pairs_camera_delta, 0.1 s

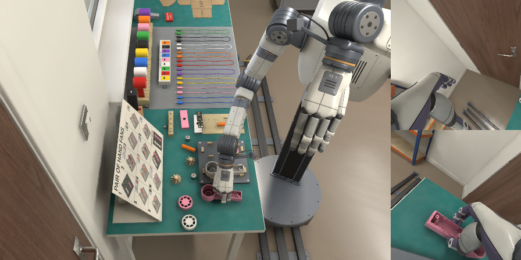R 123 260 1443, -3 60 80, -10 79 -60, 30, tips 15 24 124, 23 68 125, 6 69 125, -10 41 57, -21 40 52. L 228 -9 743, -2 60 80, 41 -72 55, 96, tips 15 12 123, 21 -106 124, 4 -106 125, -13 -107 122, -28 -104 102. Base. Camera 1342, 2 -60 -80

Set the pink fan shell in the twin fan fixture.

R: position x=+1 y=-25 z=-21 rotation rx=+0.0 ry=-0.3 rz=-0.4 grip=-15 thumb thumb_x=+1 thumb_y=+21 thumb_z=-5 index index_x=-1 index_y=-12 index_z=-3 middle middle_x=+0 middle_y=-9 middle_z=-3 ring ring_x=+0 ring_y=+0 ring_z=-1 little little_x=+0 little_y=+0 little_z=+0 | L: position x=+0 y=+0 z=+0 | base forward=+0 left=+0 turn_left=+0.0
